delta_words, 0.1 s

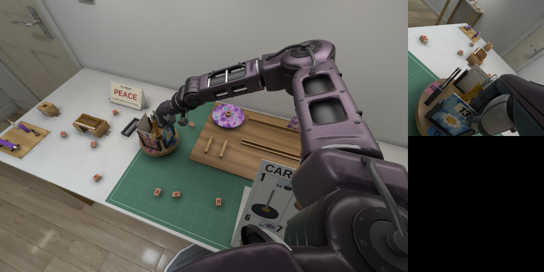R -128 502 413, -6 100 2, -94 -6 33, 0, tips 12 33 104, 20 43 105, 5 43 105, -9 35 48, -18 35 43. Base. Head -26 54. Camera 1426, 0 81 59, 100 0 0

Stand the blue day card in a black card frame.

R right 0 tipaway 0t499499500i500501500m500501500r500500500l500500500 B500500500 E501500
